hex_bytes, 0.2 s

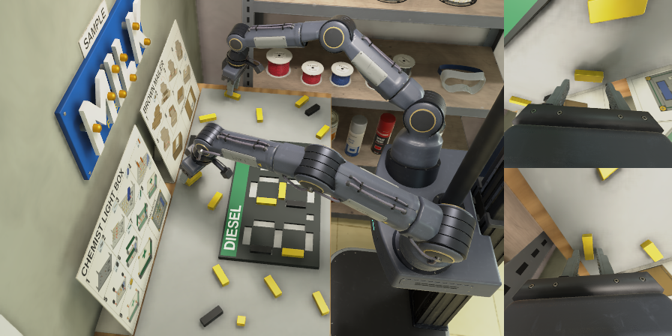R -61 1080 1252, -13 99 6, -44 0 -90, 32. L -171 1079 874, -31 91 27, -65 0 -76, 70. Base. Camera 2008, 0 77 64, 100 -1 0

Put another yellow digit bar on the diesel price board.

805809870800800800B5D8257FF8707F080B7F75DD800800800
